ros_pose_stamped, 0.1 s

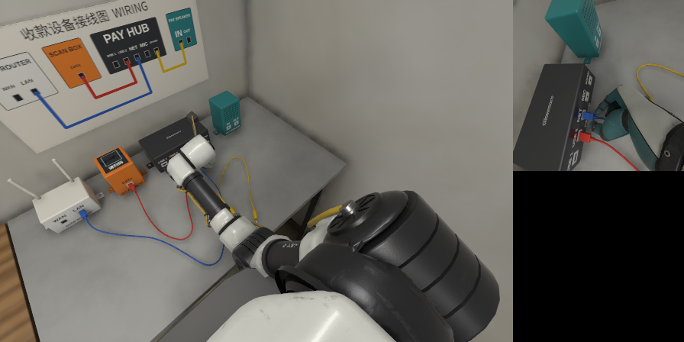R 607 -253 43, 71 35 -61, -2 -86 -52, 5, tips 15 32 124, 16 61 125, 7 44 71, -10 41 64, -22 40 56. Base. Head -43 52. Camera 55 -54 662, 44 -42 -79, -68 -74 1
pose: {position: {x: 0.6071, y: -0.2530, z: 0.0430}, orientation: {x: -0.889, y: 0.112, z: -0.370, w: 0.244}}
gripper: {position: 0.0049}
thumb: {thumb_x: 0.0149, thumb_y: 0.0325, thumb_z: 0.1238}
index: {index_x: 0.0155, index_y: 0.0607, index_z: 0.1250}
middle: {middle_x: 0.0067, middle_y: 0.0439, middle_z: 0.0709}
ring: {ring_x: -0.0102, ring_y: 0.0406, ring_z: 0.0639}
little: {little_x: -0.0216, little_y: 0.0396, little_z: 0.0562}
base: {forward: 0.0000, left: 0.0000, turn_left: 0.000}
head: {pan: -0.745, tilt: 0.901}

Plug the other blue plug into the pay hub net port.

pose: {position: {x: 0.6045, y: -0.2547, z: 0.0441}, orientation: {x: -0.889, y: 0.111, z: -0.370, w: 0.245}}
gripper: {position: 0.0093}
thumb: {thumb_x: 0.0154, thumb_y: 0.0302, thumb_z: 0.1245}
index: {index_x: 0.0150, index_y: 0.0657, index_z: 0.1251}
middle: {middle_x: 0.0057, middle_y: 0.0439, middle_z: 0.0729}
ring: {ring_x: -0.0102, ring_y: 0.0406, ring_z: 0.0659}
little: {little_x: -0.0212, little_y: 0.0397, little_z: 0.0580}
base: {forward: -0.0002, left: -0.0001, turn_left: 0.000}
